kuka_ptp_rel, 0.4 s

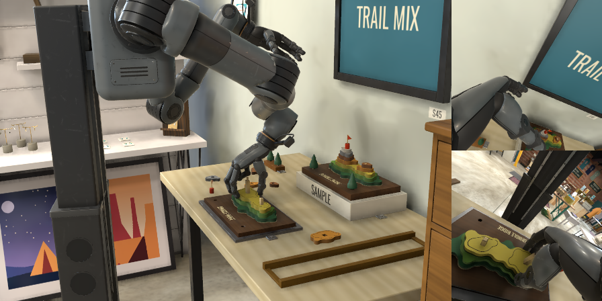R joints 64 3 -91 74 103 -78 -104, 316 119 55, 0 -2 -100, -100 -4 0, 50, tips 17 13 124, 26 78 124, 6 81 124, -14 43 56. L joints 1 18 35 135 50 -90 60, 490 378 405, 43 -72 -54, -78 -60 17, 96, tips 17 13 122, 29 -106 123, 6 -107 125, -18 -107 121. Torso joints 834. Base. Camera 111 -1261 566, 10 96 -27, 99 -11 -3

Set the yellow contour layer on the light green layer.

R: GRIP(53.0)
R: SET_thumb({thumb_x -3.2, thumb_y -30.3, thumb_z 6.1})
R: SET_index({index_x 1.0, index_y 17.7, index_z 3.2})
R: SET_middle({middle_x 0.0, middle_y 15.0, middle_z 3.0})
